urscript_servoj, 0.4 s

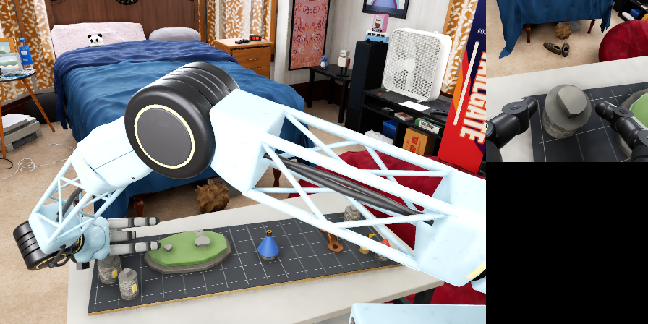R joints -69 70 -4 67 111 -55 25, 610 718 60, 80 -15 -58, -5 -98 18, 74, tips 0 -50 176, 30 124 157, 0 48 178, -30 124 157. Torso joints 564. Camera -224 386 706, 89 -1 -45, 0 -100 2
servoj([-1.2018, 1.2280, -0.0710, 1.1762, 1.9453, -0.9518, 0.4303])
rq_move(130)
set_thumb([0.000, -0.050, 0.176])
set_index([0.030, 0.124, 0.157])
set_middle([0.000, 0.048, 0.178])
set_ring([-0.030, 0.124, 0.157])
set_torso([0.564])

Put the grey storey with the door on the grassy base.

servoj([-1.1988, 1.2287, -0.0671, 1.1720, 1.9504, -0.9555, 0.4238])
rq_move(139)
set_thumb([0.000, -0.047, 0.176])
set_index([0.030, 0.125, 0.158])
set_middle([0.000, 0.044, 0.178])
set_ring([-0.030, 0.125, 0.158])
